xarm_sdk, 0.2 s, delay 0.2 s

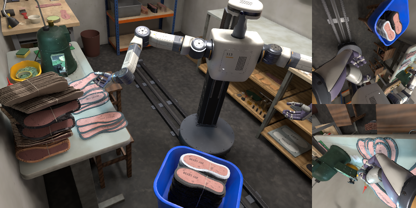R 234 -808 906, -31 -94 15, -17 -10 -98, 0, tips 15 38 124, 21 54 125, 4 50 125, -12 47 122, -28 49 109. L 433 232 922, -42 -91 -5, -19 3 98, 40, tips 15 -19 124, 21 -74 126, 4 -74 126, -12 -75 122, -28 -77 109. Base. Camera 1386 -457 1706, -76 1 -65, -4 100 6
right.set_servo_cartesian([234.4, -808.0, 906.0, -81.1, -7.2, 160.5])
right.set_gripper_position(0)
right.move_thumb(14.9, 38.0, 124.2)
right.move_index(20.8, 53.9, 125.4)
right.move_middle(3.7, 50.4, 125.4)
right.move_ring(-12.3, 47.3, 121.7)
right.move_little(-27.6, 48.7, 109.5)
left.set_servo_cartesian([433.2, 232.0, 922.1, 93.0, -10.8, -25.2])
left.set_gripper_position(352)
left.move_thumb(15.1, -19.2, 124.3)
left.move_index(21.3, -73.9, 125.5)
left.move_middle(4.4, -74.1, 125.6)
left.move_ring(-12.4, -74.5, 121.9)
left.move_little(-27.6, -76.5, 108.9)
base.move(0.0, 0.0, 0.0)

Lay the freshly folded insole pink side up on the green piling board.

right.set_servo_cartesian([240.4, -796.5, 907.4, -81.1, -7.1, 160.5])
right.move_thumb(13.4, 50.3, 120.0)
right.move_index(20.9, 48.6, 123.2)
right.move_middle(4.4, 45.8, 123.0)
right.move_ring(-12.1, 44.4, 120.4)
left.set_gripper_position(351)
left.move_thumb(15.2, -20.0, 124.4)
left.move_index(21.3, -74.5, 125.5)
left.move_middle(4.4, -74.2, 125.6)
left.move_ring(-12.4, -74.6, 121.9)
left.move_little(-27.5, -76.6, 108.9)
